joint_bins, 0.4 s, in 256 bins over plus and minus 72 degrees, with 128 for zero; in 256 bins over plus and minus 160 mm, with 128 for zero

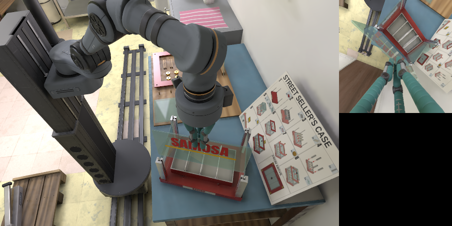R joints 39 8 42 56 -30 98 -56, 494 -430 353, 0 0 -100, 36 93 0, 9. Torso joints 880. Base. Camera 439 -740 875, -3 63 -77, 99 -8 -10

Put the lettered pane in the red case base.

126 130 129 135 132 118 132 0 128 128 128 128
